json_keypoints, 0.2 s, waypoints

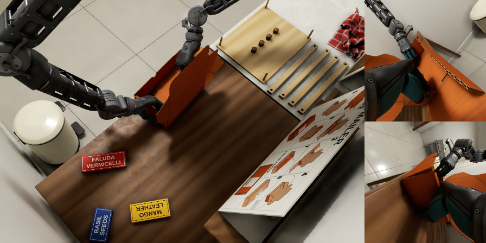R 124 -196 19, 54 28 -79, -36 93 8, 8, tips 14 36 124, 21 59 124, 4 59 124, -12 59 121. L 37 3 35, 49 9 -87, -26 97 -4, 0, tips 15 -32 123, 21 -44 124, 4 -44 123, -12 -45 121. Base. Camera 580 -443 1079, -34 27 -90, 53 84 5
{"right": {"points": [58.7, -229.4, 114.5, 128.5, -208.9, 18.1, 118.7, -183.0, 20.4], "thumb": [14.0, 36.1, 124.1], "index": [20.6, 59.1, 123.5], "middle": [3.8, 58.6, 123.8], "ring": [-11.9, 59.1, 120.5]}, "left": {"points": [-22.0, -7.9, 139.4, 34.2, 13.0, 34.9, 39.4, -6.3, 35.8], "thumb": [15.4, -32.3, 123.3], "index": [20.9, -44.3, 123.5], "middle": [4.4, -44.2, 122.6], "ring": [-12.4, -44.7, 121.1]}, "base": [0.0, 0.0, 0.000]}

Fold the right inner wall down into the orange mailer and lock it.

{"right": {"points": [56.8, -232.1, 98.8, 127.9, -207.7, 4.7, 120.6, -189.2, 6.1], "thumb": [16.3, 46.2, 121.1], "index": [20.6, 61.7, 123.8], "middle": [3.8, 59.6, 123.9], "ring": [-12.3, 59.2, 120.8]}, "left": {"points": [-22.4, -5.2, 136.9, 34.2, 14.9, 32.6, 39.2, -4.5, 33.5], "thumb": [21.4, -61.3, 111.3], "index": [18.0, -27.0, 114.1], "middle": [5.4, -34.2, 116.5], "ring": [-11.7, -42.7, 119.5]}, "base": [-0.1, 0.0, 0.000]}
